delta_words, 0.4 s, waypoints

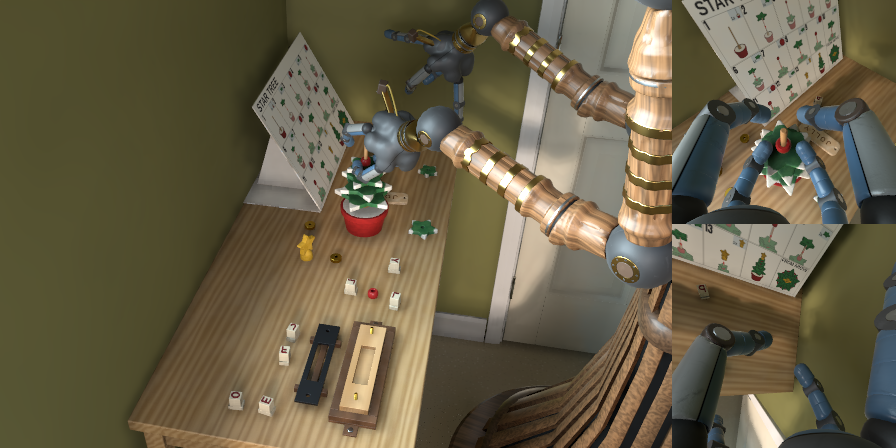R 205 827 1665, -45 78 44, 69 -1 73, 47, tips 0 -33 179, 144 0 160, 0 33 179, -146 0 157. L 61 830 1359, -44 57 69, 37 -58 72, 52, tips 0 36 179, 36 0 179, 0 -36 178, -37 0 179. Base. Camera 1034, 0 60 80, 100 0 0

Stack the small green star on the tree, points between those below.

R right 0 open 1t500500500i503500497m500500500r500500500 L up 5 open 1t500500500i501500500m500498501r500500501 B500500500
